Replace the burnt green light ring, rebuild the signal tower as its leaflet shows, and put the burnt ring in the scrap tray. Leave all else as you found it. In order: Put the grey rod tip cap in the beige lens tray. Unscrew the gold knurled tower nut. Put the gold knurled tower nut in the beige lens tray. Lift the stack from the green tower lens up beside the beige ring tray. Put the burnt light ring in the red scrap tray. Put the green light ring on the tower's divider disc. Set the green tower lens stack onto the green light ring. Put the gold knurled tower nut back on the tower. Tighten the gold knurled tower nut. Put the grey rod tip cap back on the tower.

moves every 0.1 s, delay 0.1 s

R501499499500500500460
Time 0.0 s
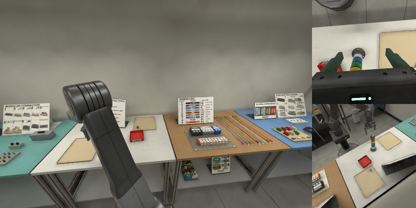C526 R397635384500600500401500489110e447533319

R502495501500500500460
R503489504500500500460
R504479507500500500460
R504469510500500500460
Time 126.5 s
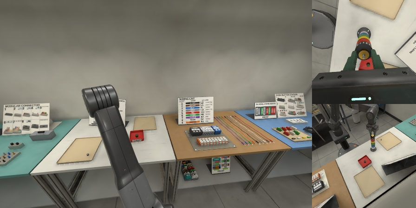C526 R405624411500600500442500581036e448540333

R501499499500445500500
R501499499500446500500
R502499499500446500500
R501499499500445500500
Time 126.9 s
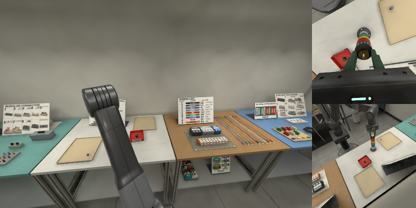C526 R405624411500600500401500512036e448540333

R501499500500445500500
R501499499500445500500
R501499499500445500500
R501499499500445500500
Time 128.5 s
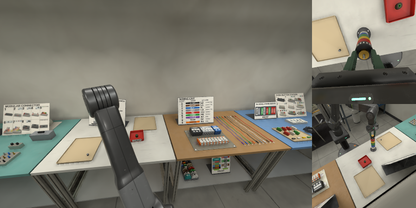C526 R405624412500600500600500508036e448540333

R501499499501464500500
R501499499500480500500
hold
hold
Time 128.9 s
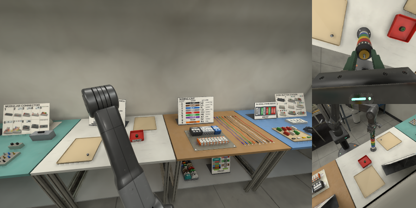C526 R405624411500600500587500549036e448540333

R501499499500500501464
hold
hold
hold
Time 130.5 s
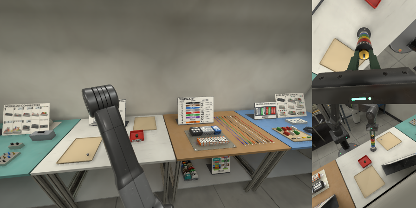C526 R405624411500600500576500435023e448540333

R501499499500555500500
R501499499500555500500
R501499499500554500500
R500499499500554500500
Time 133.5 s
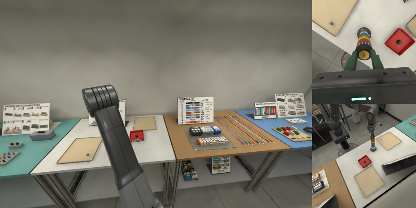C526 R405624411500600500565500576033e448540333

R502499499500498500500
R502499499500486500500
R501499499500472500500
R501499499500459500500
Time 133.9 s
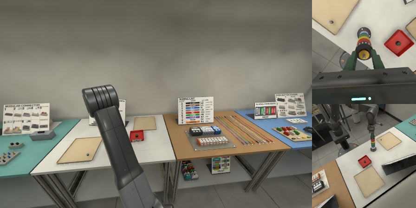C526 R405624411500600500562500579036e448540333

R501499499500450500500
R501499499500446500500
R501499499500445500500
R501499500500446500500
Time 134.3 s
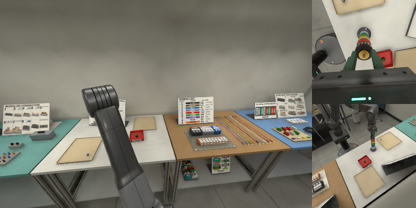C526 R405624411500600500491500600036e448540333

R502499500500446500500
R502499499500445500500
R501498499500445501500
R501499499500445500500
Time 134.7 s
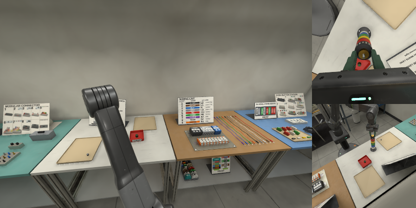C526 R405624412500600500420500560036e448540333

R501499499500446500500
R501499499500446500500
R501499499500445500500
R501499499500445500500
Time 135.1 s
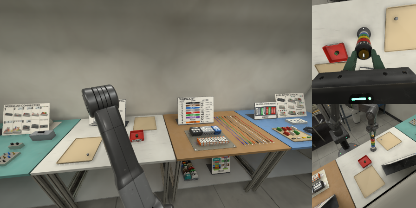C526 R405624412500600500402500482036e448540333

R501499499500445500500
R502499499500446500500
R501499499500446500500
R501499499500445500500
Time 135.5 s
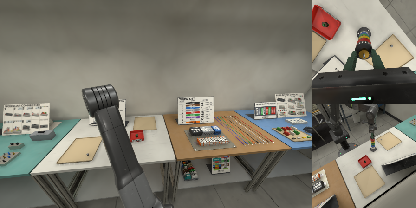C526 R405624411500600500448500415036e448540333

R501499499500445500500
R501499499500446500500
R501499499500446500500
R501499499500445500500
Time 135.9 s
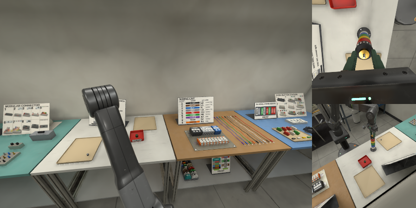C526 R405624411500600500528500404036e448540333

R501499499500445500500
R501499499500445500500
R502499499500447500500
R502499499500455500500
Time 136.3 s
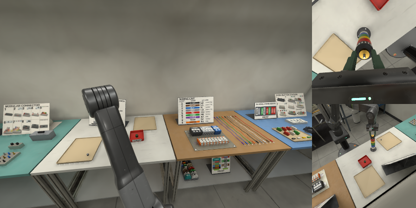C526 R405624411500600500590500456036e448540333

R501499499500465501500
R501499499500480501500
hold
hold
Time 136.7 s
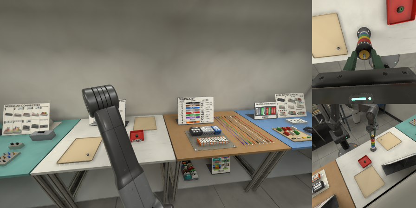C526 R405624411500600500600500507036e448540333

R501499499501500500464
hold
hold
hold
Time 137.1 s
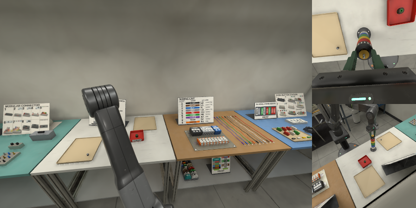C526 R405624411500600500600500508036e448540333

hold
hold
R501499500500503500500
R501499500500514500500
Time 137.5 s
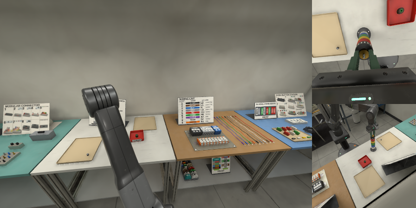C526 R405624411500600500600500508023e448540333

R501499500500528500500
R501499500500541500500
R501499500500551500500
R501499499500555500500
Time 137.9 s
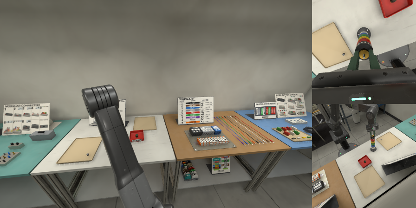C526 R405624412500600500595500470023e448540333

R501499499500555500500
R501499499500555500500
R501499500500555500500
R501499500500555500500
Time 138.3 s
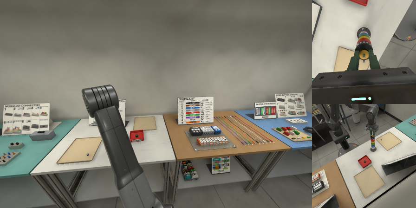C526 R405624411500600500542500409023e448540333

R501499499501555500500
R501499499501554500500
R501499499500554500500
R501499499500555500500
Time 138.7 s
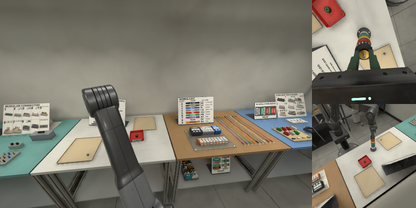C526 R405624411500600500461500408023e448540333

R501499499501555500500
R501499499501555500500
R501499499500555500500
R501499499500555500500
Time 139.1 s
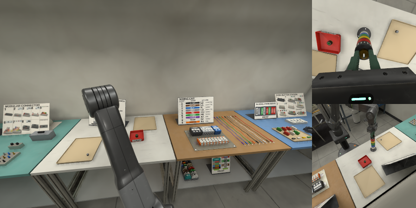C526 R405624411500600500410500457023e448540333

R501499499500554500500
R501499499500554500500
R501499499500555500500
R501499499500555500500
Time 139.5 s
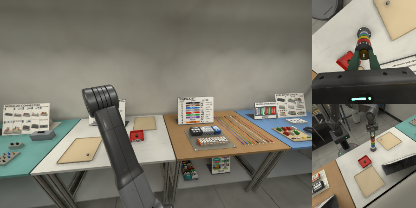C526 R405624411500600500412500547023e448540333

R501499499500555500500
R501499499500555500500
R501499500501555500500
R501499500501556500500
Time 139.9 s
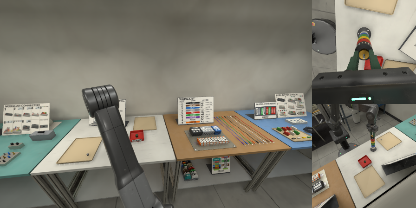C526 R405624411500600500475500597025e448540333

R501499499500555500500
R501499499500546500500
R502499499500536500500
R501499499500521500500
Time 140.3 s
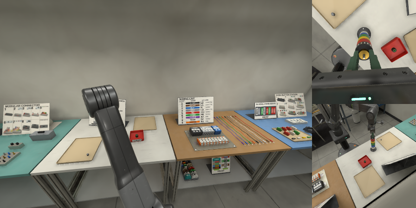C526 R405624411500600500550500587025e448540333

R501499499
hold
hold
R501499499501501500515
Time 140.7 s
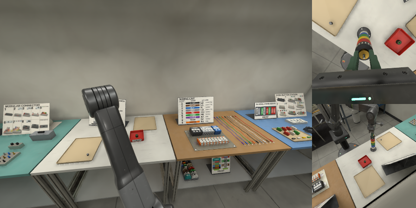C526 R405624411500600500565500576025e448540333

R501499499501501500511
hold
hold
hold
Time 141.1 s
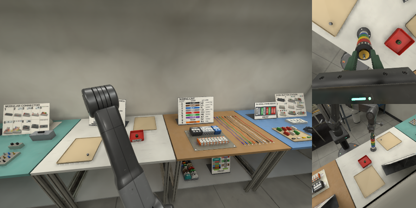C526 R405624411500600500565500576040e448540333

hold
R502495499
R502487499
R500479499500499501500
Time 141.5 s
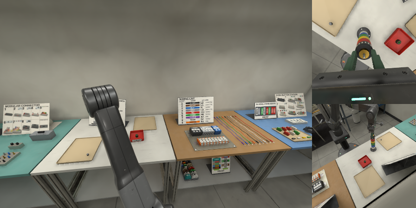C526 R405623411500600500565499576036e448540333

R497474498500497501500
R488477493500495500503
R474487486500493500500
R464501481500491500500
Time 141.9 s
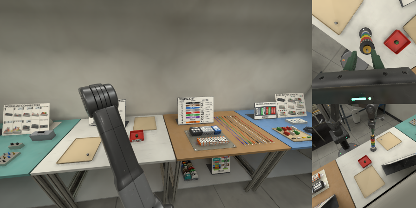C526 R401613410500600500561500579037e448539331

R461515479500489500495
R462526479500489500500
R466533481500489500500
R470537483500489500505
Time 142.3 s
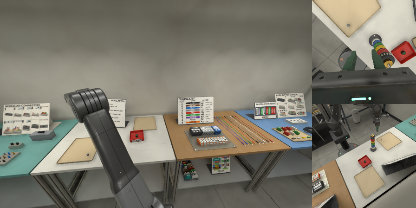C526 R386620402500600500549500587039e440542329

R472540485500489501500
R474543486500489501500
R477544487500489500500
R480546488500488500500
